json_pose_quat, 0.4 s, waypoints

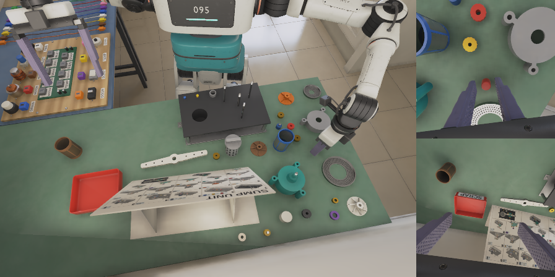R 418 -320 1125, 46 14 -88, -30 95 0, 128. L 436 442 826, 0 0 -100, -71 70 0, 36. Base. Camera 795 100 1572, -44 -7 -90, -10 99 -3
{"right": {"position": [0.418, -0.320, 1.125], "rotation": [0.245, -0.146, 0.958, 0.036], "gripper": 0.128}, "left": {"position": [0.436, 0.442, 0.826], "rotation": [0.001, -0.386, 0.923, 0.000], "gripper": 0.036}, "base": [0.000, 0.000, 0.000]}

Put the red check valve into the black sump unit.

{"left": {"position": [0.436, 0.442, 0.827], "gripper": 0.000}}
